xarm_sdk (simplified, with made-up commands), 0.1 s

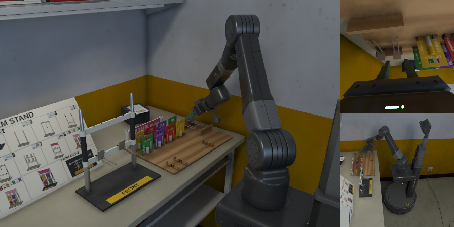R 587 -342 82, 74 -5 -67, 7 100 0, 40. Base. Camera -225 886 708, 56 -73 -38, -79 -61 1
arm.set_servo_cartesian([587.0, -341.9, 81.7, 179.6, 47.7, 175.6])
arm.set_gripper_position(308)
base.move(0.0, 0.0, 0.0)

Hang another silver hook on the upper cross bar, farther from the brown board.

arm.set_servo_cartesian([599.8, -343.2, 66.2, 179.6, 47.7, 175.5])
base.move(0.0, 0.1, 0.0)
